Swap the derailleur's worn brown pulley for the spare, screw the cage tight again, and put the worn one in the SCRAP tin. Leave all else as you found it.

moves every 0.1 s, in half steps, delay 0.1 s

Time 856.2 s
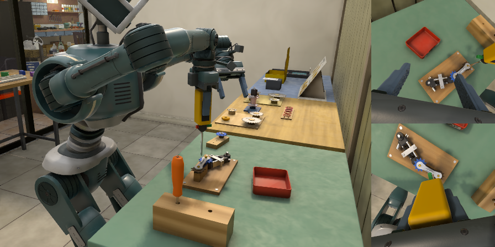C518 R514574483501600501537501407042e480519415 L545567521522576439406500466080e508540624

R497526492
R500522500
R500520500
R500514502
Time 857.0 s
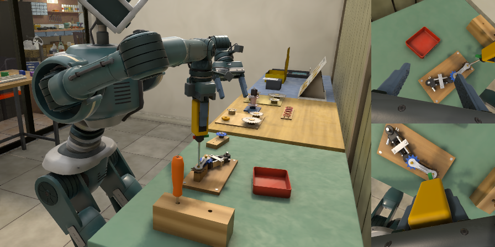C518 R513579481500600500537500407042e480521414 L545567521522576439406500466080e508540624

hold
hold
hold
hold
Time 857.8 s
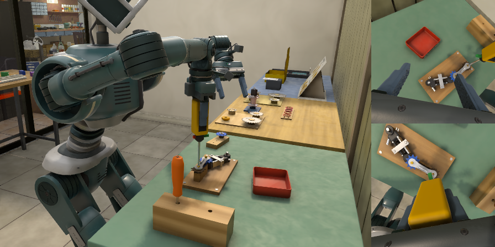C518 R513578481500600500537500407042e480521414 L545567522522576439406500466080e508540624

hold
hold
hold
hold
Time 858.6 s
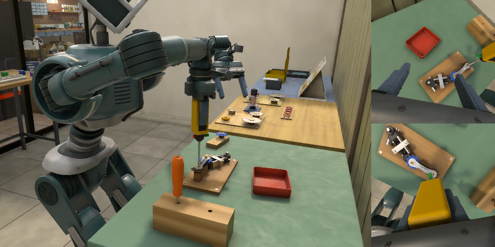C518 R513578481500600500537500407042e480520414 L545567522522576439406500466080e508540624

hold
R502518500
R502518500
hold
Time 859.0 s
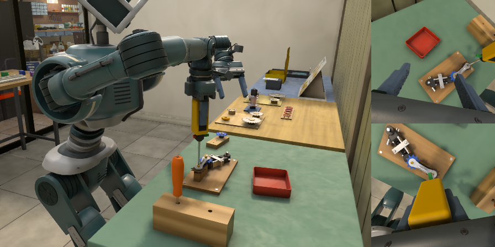C518 R513578481500600500537500407042e480521414 L545567522522576439406500466080e508540624

hold
hold
hold
hold
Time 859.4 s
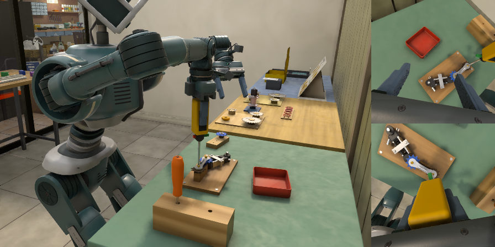C518 R513578481500600500537500407042e480521414 L545567522522576439406500466080e508540624

hold
R500510500 L493512490504494506497
R500502500 L485526481509488513500e522480476
R502492498 L478538471513484517493
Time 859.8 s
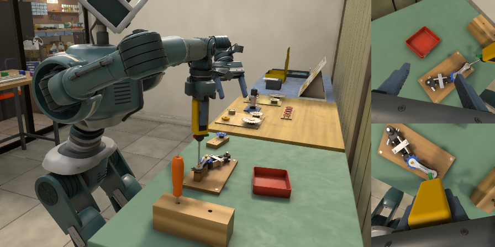C518 R513578482500600500537500407042e480520414 L544568520521578442407498463077e510538621

R502482498 L472542468515480519490
R502472498 L468544468515478521500
R503470492 L470546468515476521495
R512472475 L470546466517476519500
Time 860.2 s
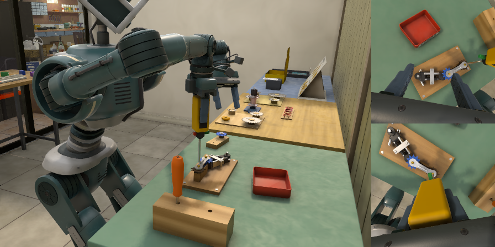C518 R514574481500600500537500407042e479519413 L538578513517587454415489448063e519533611

R519476457 L470544466517476519495
R522480446e478496475 L470544466517476519500
R524482444 L470544468517474517495
R526484444 L470544468517474515500e531482422
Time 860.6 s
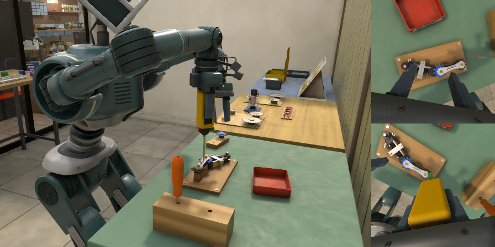C518 R518569471500600500537500407042e475518408 L531587505511594469428486432053e528530595

R526486442 L470544468519474513495
R526490442 L470542466519474513500
R526490444500502500500 L468544466519474513495
R525490450 L470544468519474511500
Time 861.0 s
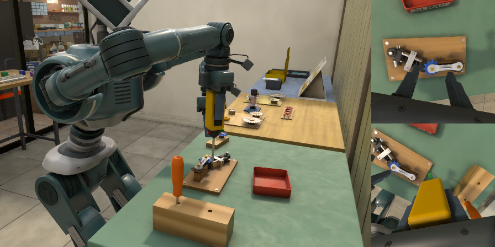C518 R524567458500600500537501407042e471520404 L525597498506599484445490417043e534528577

R521490454 L472540470519476509500
R517492459 L474532474517478507500
R514494467 L481524479512484505500
R507496483 L489514489506492504500
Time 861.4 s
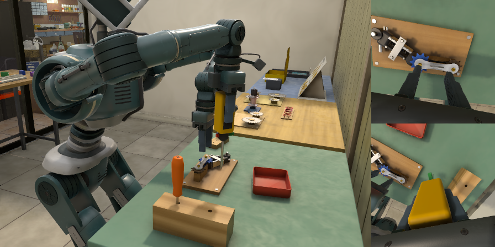C518 R528565448500600501536501407042e470521402 L519605491501600498460499408042e536530561

L496506498502498502497
R500498500
R500498500 L500500500498500500500
hold
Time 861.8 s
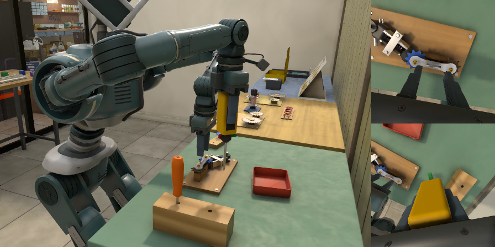C518 R529565447500600500536500407042e470521402 L518607491500600500462500407039e536531560

hold
L500518500
L500538500500498500500
L502540500
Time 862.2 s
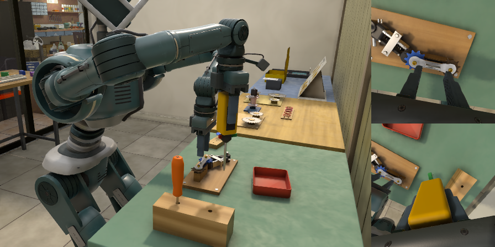C518 R529565447500600500536500407042e470521402 L518609491500600500463500407039e536533560

L502530500e501508492
L500516500e500500494
Le500502498
hold
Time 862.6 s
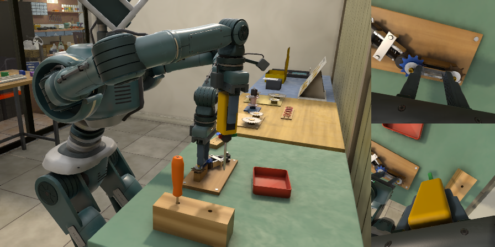C518 R529565447500600500536500407042e470521402 L518615490500600500463500407039e536534559

L500500500500500500493
hold
hold
L498500500500500500493
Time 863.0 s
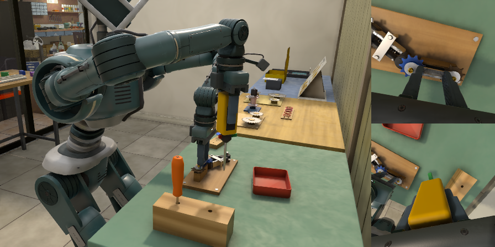C518 R529565447500600500536500407042e470521402 L518615490500600500463500407032e536534559

hold
L500500500
hold
L500500500500500500493
L500500500500500500504
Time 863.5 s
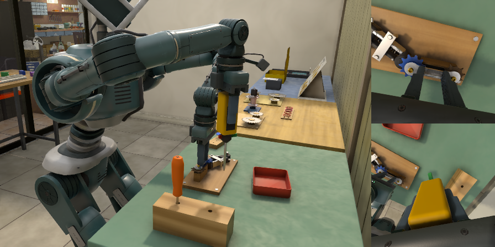C518 R529565447500600500536500407042e470521402 L518615490500600500463500407031e536534559

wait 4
L500496500
L500490500
L500490500
L500494500
L500496500
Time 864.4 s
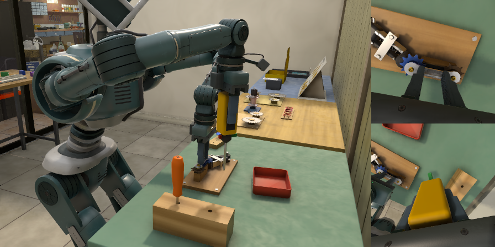C518 R529565447500600500536500407042e470521402 L518613490500600500463500407031e536534559

L500494500
L500488500
L500482504
L506472522500492500500
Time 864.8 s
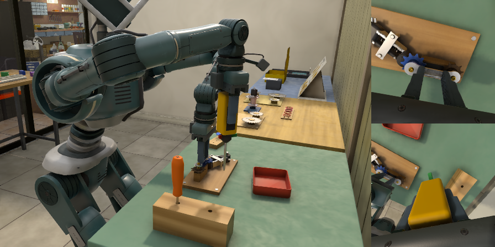C518 R529565447500600500536500407042e470521402 L518611490500600500463500407031e536532560

L511464543500482500500
L515470567500474500500
L520480585502468500500e486484589
L522492593502464500500e481490596
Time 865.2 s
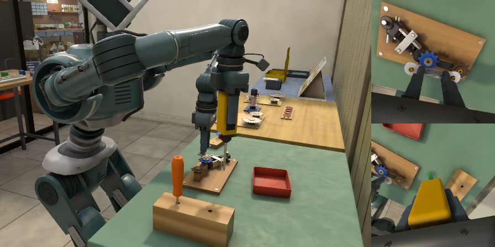C518 R529565447500600500536500407042e470521402 L521605502500600499478499402031e534529576

L522500593500464500500e475502598
L522506591500464500500e469508596
L522512591502464500500
L520516591502464500500
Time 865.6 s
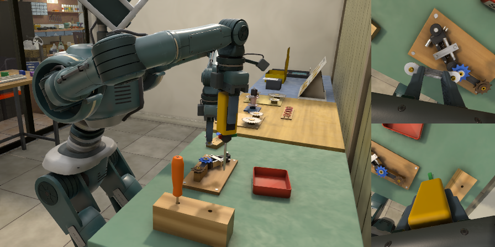C518 R529565447500600500536500407042e470521402 L526605522500600499506499400031e527531597

L522520591500464500500
L522526591500466500500
L522528591502466500500
L522530589502464500500
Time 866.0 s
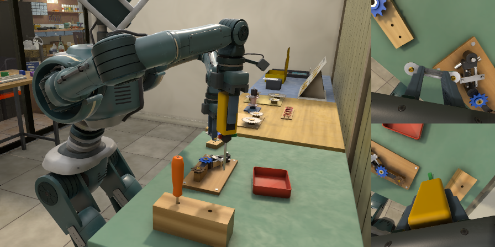C518 R529565447500600500536500407042e470521402 L531610543500600499532499405031e516538616

L522532585500466500500
L519530573500472500500
L514524557502478500500
L508512532502488500500
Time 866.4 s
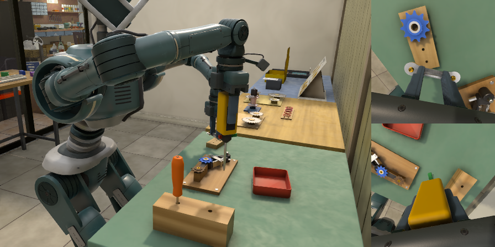C518 R529565447500600500536500407042e470521402 L535617560500600499554500416031e504545627

L503504510
hold
hold
L498514500
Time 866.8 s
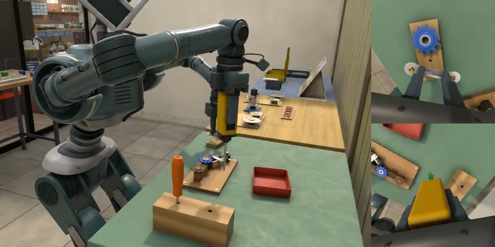C518 R529565447500600500536500407042e470521402 L536618563500600500556500417031e503546628

L496528502
L496528504
L498520502500498498510
L500512500500498498509
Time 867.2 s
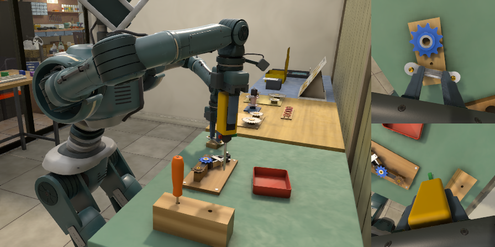C518 R529565447500600500536500407042e470521402 L535623563500600500557500418032e503547628

hold
hold
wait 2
L497478492500504500500
L495458480500508500503
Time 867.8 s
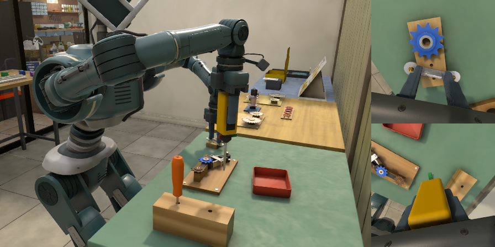C518 R529565447500600500536500407042e470521402 L535624563500600500557500418040e503547627

L486458449500518500500
L478468419500528500504
L473480404500534502500
L473486400500536502500e578468414
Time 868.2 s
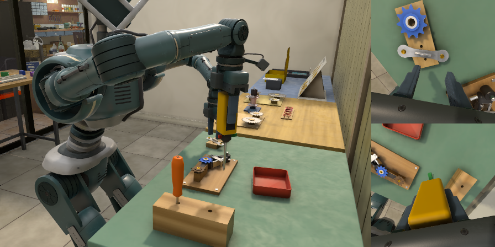C518 R529565447500600500536500407042e470521402 L532615550500600500542500409045e515542618

L475488399500536500500e572466409
L475488399498534500505
L473490400498534500500
L473490400500536500500
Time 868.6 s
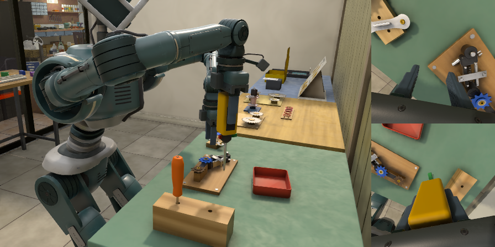C518 R529565447500600500536500407042e470521402 L526613527500600500517500401050e529536596

L473490400500536500500
L475490399498536500505e527486392
L475490399498534500500
L475492399498534500500
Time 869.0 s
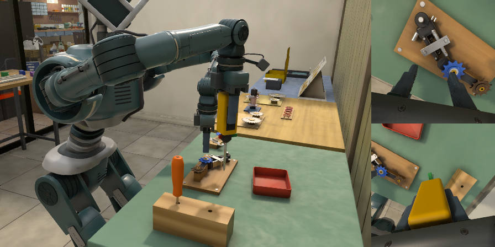C518 R529565447500600500536500407042e470521402 L520610505500600500489500401055e536534571

L475502403500534500500
L478512411500532500500
L484524439498522500500
L492532468498510500503e498514464
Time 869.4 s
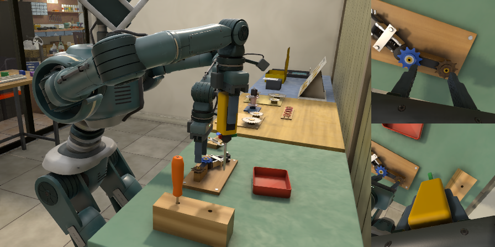C518 R529565447500600500536500407042e470521402 L515612484500600501465501406055e536537552

L497532490498504500500
L500524498
L500514500
hold
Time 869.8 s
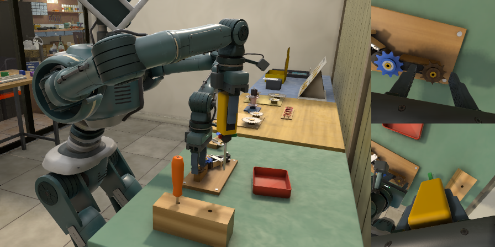C518 R529565447500600500536500407042e470521402 L514618482500600500462500407058e536539550

hold
L500498502500500500497
hold
hold
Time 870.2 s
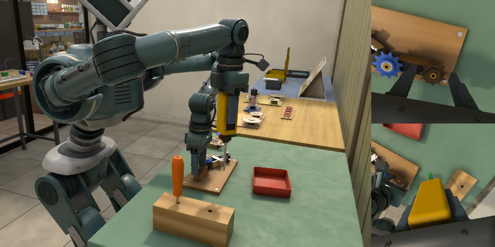C518 R529565447500600500536500407042e470521402 L514618482500600500462500407055e536539550

L500500500500500500497
hold
L500500500500500500497
hold
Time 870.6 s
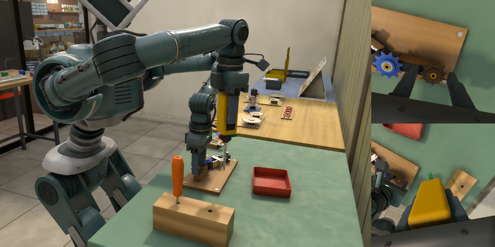C518 R529565447500600500536500407042e470521402 L514618482500600500462500407049e536539550

L500500500500500500497
hold
L500500500500500500497
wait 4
L500488500
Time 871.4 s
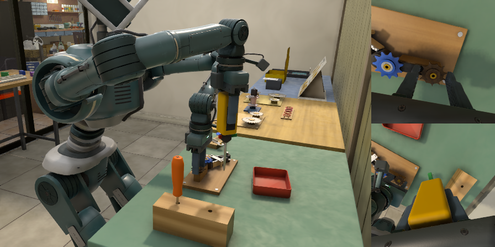C518 R529565447500600500536500407042e470521402 L514618482500600500462500407046e536539550

L502476500
L512470499
L530472498
L562480498
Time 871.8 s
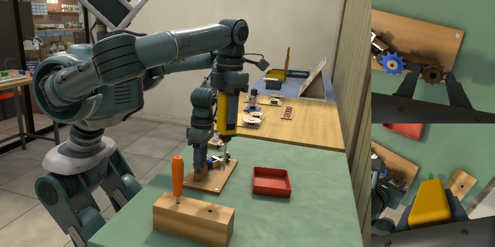C518 R529565447500600500536500407042e470521402 L518612482500600500462500407046e536537552

L592492496
L608504497e503510510
L610512496
L610514494500500498500
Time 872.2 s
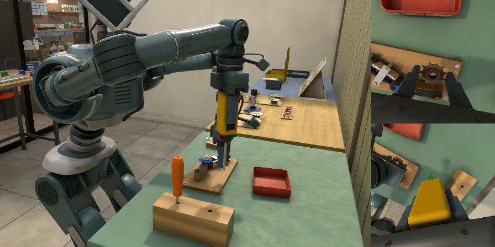C518 R529565447500600500536500407042e470521402 L540612481499600500462500407046e537539554

L610514494
L608514495
L606512495e496520464
L590510494
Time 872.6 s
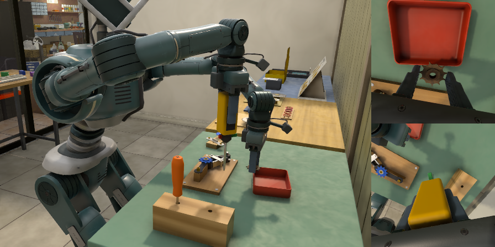C518 R529565447500600500536500407042e470521402 L564615480499600500463500407046e537545548

L570508495
L538506497
hold
L500500498
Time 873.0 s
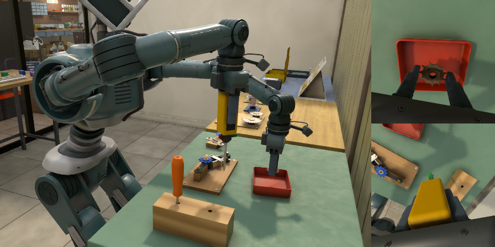C518 R529565447500600500536500407042e470521402 L573616480500600500462500407046e535548543

hold
L500504500
L498520500
L498538502
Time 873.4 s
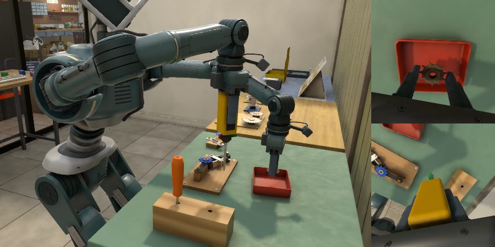C518 R529565447500600500536500407042e470521402 L573618480500600500463500407046e535549543

L500544502
L500542500
L498532500
L498522500500500500508
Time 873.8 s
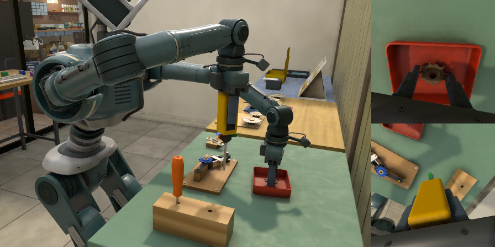C518 R529565447500600500536500407042e470521402 L573627480500600500462500407046e535554542

hold
L500502500
hold
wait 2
L500472504
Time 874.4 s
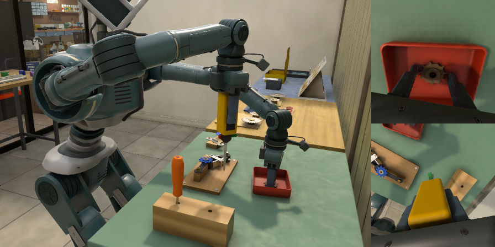C518 R529565447500600500536500407042e470521402 L573628480500600500462500407054e535555542

L497446512e508460524
L487440541500498500500
L475454574500498500500
L470470594500498500500
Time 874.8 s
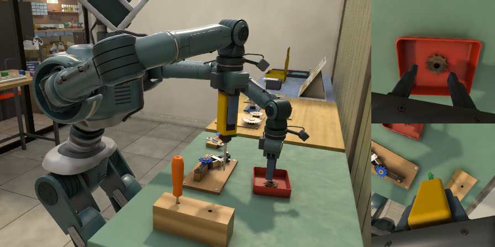C518 R529565447500600500536501407042e470521402 L571618486500600500463500407054e537546554

L469486600500498500500
L467496603500496502500e491478609
L467498603
L467498603500498502500
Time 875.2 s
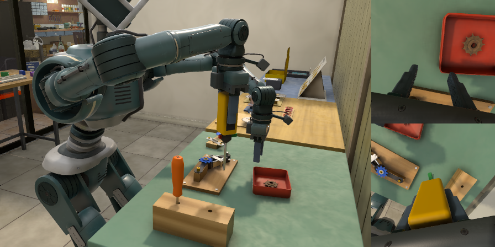C518 R529565447500600500536501407042e470521402 L564615508501600500465500406054e536541578

L467498603
L467498603500496500500
L467498603502496500503
L469498600
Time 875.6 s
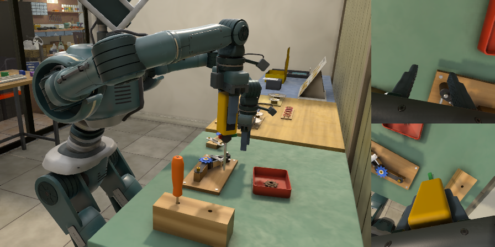C518 R529565447500600500536501407042e470521402 L557615531501600499467500406054e528541601

L469498600500498502500e440502588
L467498601
L469496600500498500500
L469498600502496500500
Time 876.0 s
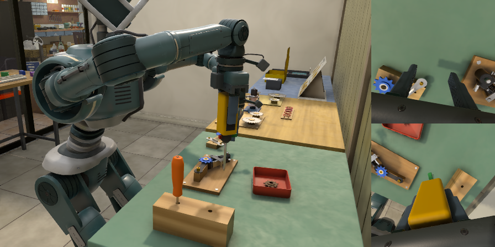C518 R529565447500600500536500407042e470521402 L550614553500600499468499405057e513544620

L471500596
L476498582
L480498562500498500500
L490498533
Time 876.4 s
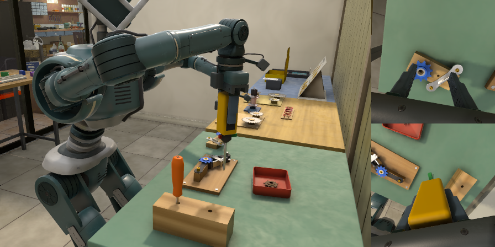C518 R529565447500600500536500407042e470521402 L544614572500600500470500405057e496549632

L497500510
hold
hold
L500518502
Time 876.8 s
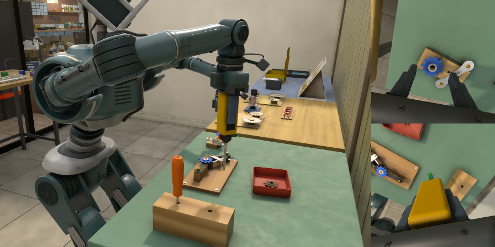C518 R529565447500600500536500407042e470521402 L543614575500600500471500404057e495549632

L500536502
L500538500
L500530500
L500516500
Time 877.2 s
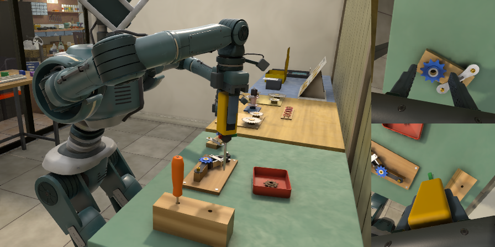C518 R529565447500600500536500407042e470521402 L543621575500600500471500404057e496549632

hold
hold
L500498500500500500496
hold
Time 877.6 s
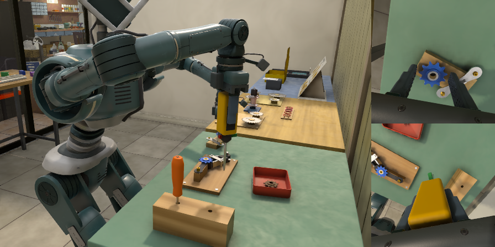C518 R529565447500600500536500407042e470521402 L543622575500600500471500404054e496549632

L500500500500500500496
hold
L500500500500500500496
hold
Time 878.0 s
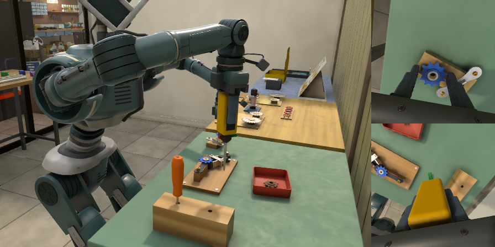C518 R529565447500600500536500407042e470521402 L543622575500600500471500404047e496549632

L498500500500500500496
hold
L500500502
hold
